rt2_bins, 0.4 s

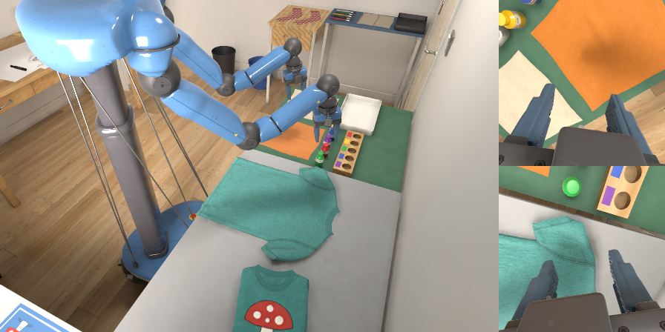R 644 -150 195, 14 0 -99, 98 -15 14, 60. L 633 182 188, 16 -2 -99, -99 -4 -16, 60. Base. Camera 149 -1053 958, 16 71 -68, 98 -21 1

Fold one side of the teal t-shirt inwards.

0 128 125 125 136 128 72 101 108 117 119 122 123 141 100 128 128 128
